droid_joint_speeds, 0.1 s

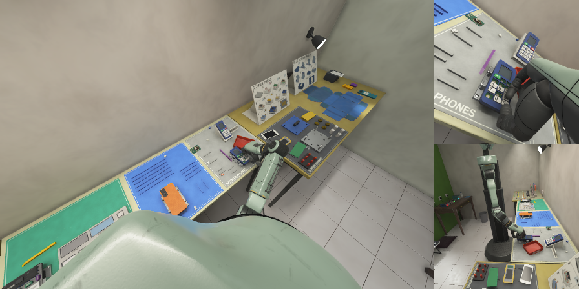R joints -10 20 91 34 -92 -57, 593 219 39, 0 2 -100, 27 96 3, 4, tips 22 39 129, 24 71 130, 8 54 76, -14 51 68. Torso joints 614. Base. Head 40 52. Camera 88 49 806, 47 40 -78, 64 -76 0

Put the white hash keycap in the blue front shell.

[0.02, -0.01, 0.02, 0.12, 0.03, 0.01, 0.96, 0.000, 0.000, 0.000, 0.003, 0.009, 0.002, 0.000, 0.000, 0.000, 0.000, 0.000, 0.000, 0.000, 0.000, 0.000, 0.00, 0.00, 0.00]
